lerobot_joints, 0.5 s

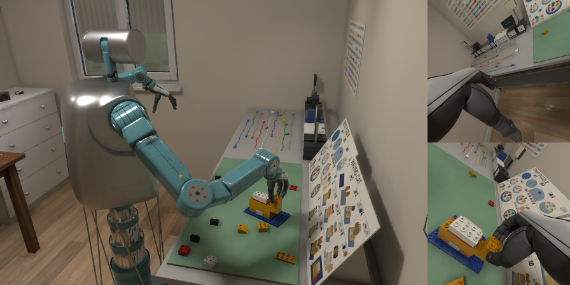R joints 27 47 -18 93 56 -63 -6, 519 -350 115, 0 3 -100, 94 35 1, 32, tips 15 22 124, 23 69 126, 6 70 125. L joints -52 69 67 130 73 -69 22, 350 446 276, 0 0 -100, -100 0 0, 96, tips 15 12 123, 21 -106 124, 4 -106 125. Torso joints 383. Base. Camera -121 -1202 781, 38 84 -39, 90 -43 -3
{"right_j1.pos": 26.7, "right_j2.pos": 47.0, "right_j3.pos": -18.3, "right_j4.pos": 92.5, "right_j5.pos": 56.5, "right_j6.pos": -63.2, "right_j7.pos": -6.2, "right_grip.pos": 33, "right_thumb_x.pos": 14.7, "right_thumb_y.pos": 22.3, "right_thumb_z.pos": 124.2, "right_index_x.pos": 23.4, "right_index_y.pos": 68.8, "right_index_z.pos": 125.5, "right_middle_x.pos": 6.2, "right_middle_y.pos": 69.5, "right_middle_z.pos": 125.0, "left_j1.pos": -51.9, "left_j2.pos": 68.7, "left_j3.pos": 66.6, "left_j4.pos": 130.1, "left_j5.pos": 73.3, "left_j6.pos": -69.4, "left_j7.pos": 21.7, "left_grip.pos": 100, "left_thumb_x.pos": 15.1, "left_thumb_y.pos": 12.0, "left_thumb_z.pos": 123.1, "left_index_x.pos": 21.2, "left_index_y.pos": -105.6, "left_index_z.pos": 124.2, "left_middle_x.pos": 4.1, "left_middle_y.pos": -106.2, "left_middle_z.pos": 125.3, "t1.pos": 382.9, "forward.pos": 0.0, "left.pos": 0.0, "turn_left.pos": 0.0}

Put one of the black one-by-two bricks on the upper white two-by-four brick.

{"right_j1.pos": 28.9, "right_j2.pos": 47.1, "right_j3.pos": -19.2, "right_j4.pos": 97.6, "right_j5.pos": 56.2, "right_j6.pos": -67.5, "right_j7.pos": -3.1, "right_grip.pos": 33, "right_thumb_x.pos": 14.6, "right_thumb_y.pos": 24.5, "right_thumb_z.pos": 124.2, "right_index_x.pos": 23.4, "right_index_y.pos": 70.0, "right_index_z.pos": 125.6, "right_middle_x.pos": 6.2, "right_middle_y.pos": 71.1, "right_middle_z.pos": 125.0, "left_j1.pos": -51.9, "left_j2.pos": 68.7, "left_j3.pos": 66.5, "left_j4.pos": 130.1, "left_j5.pos": 73.3, "left_j6.pos": -69.3, "left_j7.pos": 21.6, "left_grip.pos": 100, "left_thumb_x.pos": 15.1, "left_thumb_y.pos": 12.0, "left_thumb_z.pos": 123.1, "left_index_x.pos": 21.2, "left_index_y.pos": -105.6, "left_index_z.pos": 124.2, "left_middle_x.pos": 4.1, "left_middle_y.pos": -106.2, "left_middle_z.pos": 125.3, "t1.pos": 382.9, "forward.pos": 0.0, "left.pos": 0.0, "turn_left.pos": 0.0}
